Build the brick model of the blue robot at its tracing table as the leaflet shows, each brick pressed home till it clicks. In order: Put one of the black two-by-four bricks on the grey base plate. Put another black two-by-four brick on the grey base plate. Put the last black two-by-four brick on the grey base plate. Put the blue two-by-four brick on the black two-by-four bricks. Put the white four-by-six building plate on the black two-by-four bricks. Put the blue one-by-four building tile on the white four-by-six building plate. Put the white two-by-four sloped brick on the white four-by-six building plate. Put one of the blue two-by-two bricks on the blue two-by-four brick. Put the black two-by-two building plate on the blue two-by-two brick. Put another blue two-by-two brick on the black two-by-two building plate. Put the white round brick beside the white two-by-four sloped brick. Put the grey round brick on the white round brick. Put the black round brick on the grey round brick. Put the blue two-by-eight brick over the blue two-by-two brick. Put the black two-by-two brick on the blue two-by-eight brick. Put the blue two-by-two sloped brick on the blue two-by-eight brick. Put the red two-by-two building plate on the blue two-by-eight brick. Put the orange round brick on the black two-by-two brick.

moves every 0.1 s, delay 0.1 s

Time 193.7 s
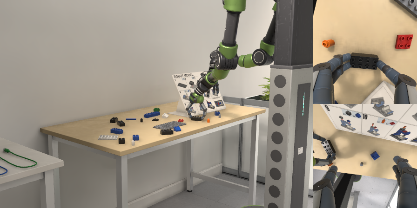C510 R589593882500600500547500588126t500425646i512574647m488574647e657532834 L561625850500600500405500530057t500535645i512461647m488461647e590533768

L480469477500488500500
L468468462500479500500
L457473450500472500500
L452479444500468500500
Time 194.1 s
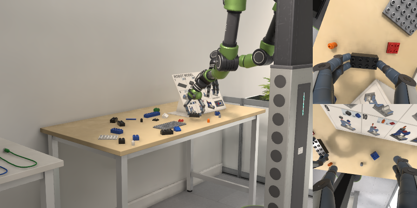C510 R589593882500600500547500588126t500425646i512574647m488574647e657532834 L556618845500600500402500521057t500535645i512461647m488461647e590535761

L449485441500466500500
L448490440499465500500
L448493440499464500500
L448496440499464500500
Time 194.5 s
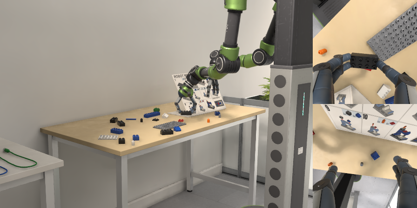C510 R589593882500600500547500588126t500425646i512574647m488574647e657532834 L541612829501600501401501487057t500535645i512461647m488461647e589536752

L448498440499463500500
L449502441500463500500
L451509443499464501500
L455517448499467501500
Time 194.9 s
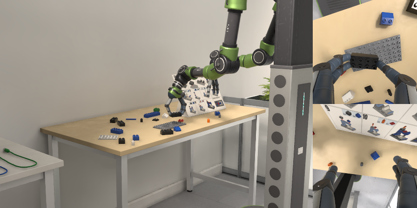C510 R589593882500600500547500588126t500425646i512574647m488574647e657532834 L525612811501600501413501450057t500535645i512461647m488461647e587536750

L465525460499475501500
L477528473499484501500
L488522485
L495513493
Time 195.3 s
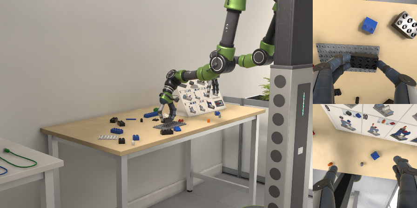C510 R589593882500600500547500588126t500425646i512574647m488574647e657532834 L512619797501600501433501426057t500535645i512461647m488461647e581536752

L499505497500499500500
hold
hold
hold
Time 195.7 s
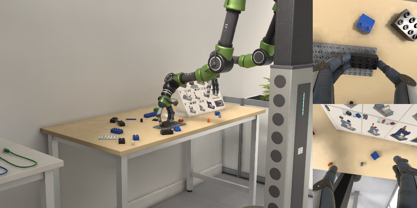C510 R589593882500600500547500588126t500425646i512574647m488574647e657532834 L511621796501600500434501425057t500535645i512461647m488461647e581535752

L500500500
L499501500
L500502500
L500502500
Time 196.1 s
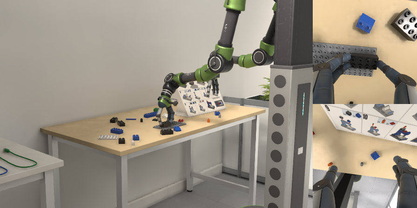C510 R589593882500600500547500588126t500425646i512574647m488574647e657532834 L511622796501600500434501425057t500535645i512461647m488461647e580535752

L500502499
L500503499
L501505499
L501508499501500499500
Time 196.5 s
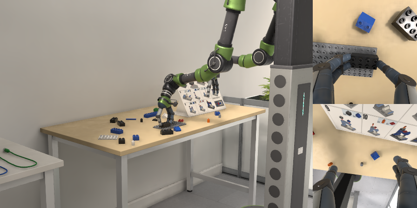C510 R589593882500600500547500588126t500425646i512574647m488574647e657532834 L510623796501600500434501425057t500535645i512461647m488461647e580535753

L501510499
L501513499502499498500
L501515498502499498500
L502517498
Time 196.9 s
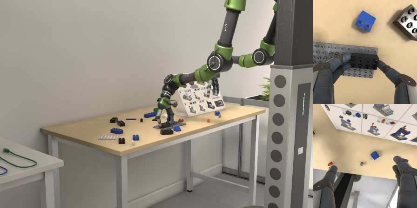C510 R590593882499600500547500588126t500425646i512574647m488574647e657532834 L510624796502600502434502425057t500535645i512461646m488461646e579535753

L502516498502500498500
L502513499501500499500
L502508499499500500500
L502501499497500502500
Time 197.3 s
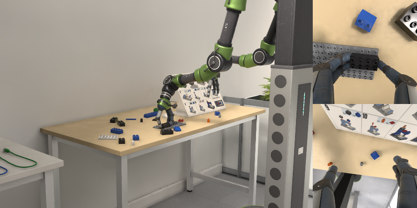C510 R590593882499600500547500588126t500425646i512574647m488574647e656532835 L510625796503600504434504425057t500535644i512461646m488461646e578535754

L502500499
hold
Li500525495m500525495
hold
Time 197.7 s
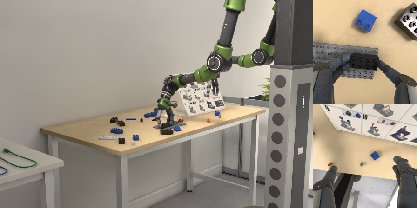C510 R589593882500600500547500588126t500425646i512574647m488574647e657532834 L510625796502600502434502425057t500536645i512462646m488462646e579535753

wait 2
L501500499t500476494i500519497m500519497
L501499499t500492499i500507500m500507500
L501498499t500501500i500499500m500499500
L501497499t500502500i500498500m500498500
L501493499t500503500i500497500m500497500
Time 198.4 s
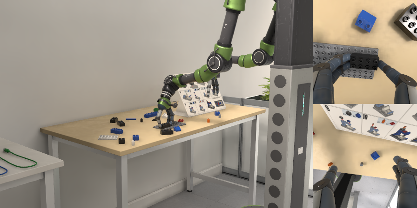C510 R589593882500600500547500588126t500425646i512574647m488574647e657532834 L510624796502600501434502425061t500538645i512460646m488460646e579535753

L501487499t500503500i500496500m500496500
L501477497t500514500i500488500m500488500
L502469492499503500500t500519500i500484500m500484500
L502465479499511501500i500487500m500488500
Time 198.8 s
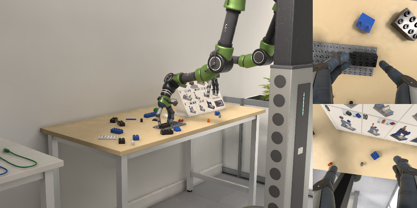C510 R589593882500600500547500588126t500425646i512574647m488574647e657532834 L510619795501600501434501425083t500550645i512450647m488450647e581536751

L504466464499521501500i500493500
L505474449500528501500t500503500i500498500m500498500
L505483438500531501500
L505494436500532501500
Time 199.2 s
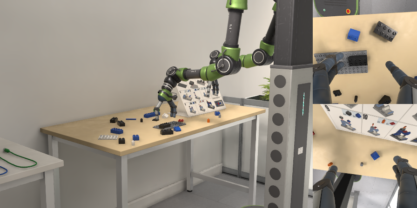C510 R589593882500600500547500588126t500425646i512574647m488574647e657532834 L511610783501600500417501444098t500558645i512443647m488444647e593537740

L505502440500530501500
L504511453500523501500
L503516467499515501500
L502515481
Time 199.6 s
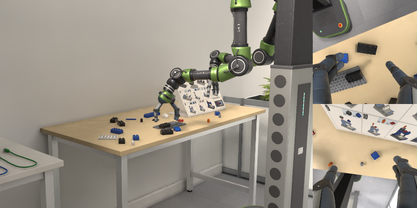C510 R589593882500600500547500588126t500425646i512574647m488574647e657532834 L512612768501600501406501466098t500558645i512443647m488443647e602537735

hold
L502504496500501501500
hold
hold
